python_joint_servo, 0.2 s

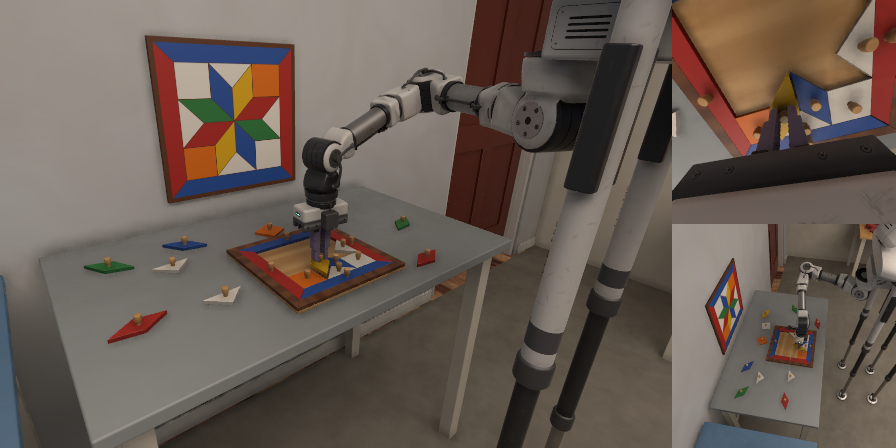R joints 21 95 -108 120 -96 72 105, 568 248 49, 1 0 -100, -9 -100 0, 12. Torso joints 646. Base. Camera -56 736 449, 70 -60 -38, -64 -77 3
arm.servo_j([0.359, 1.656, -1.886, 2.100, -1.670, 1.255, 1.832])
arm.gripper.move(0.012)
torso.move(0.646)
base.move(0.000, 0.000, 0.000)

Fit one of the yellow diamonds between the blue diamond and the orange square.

arm.servo_j([0.360, 1.648, -1.893, 2.092, -1.670, 1.253, 1.833])
arm.gripper.move(0.000)
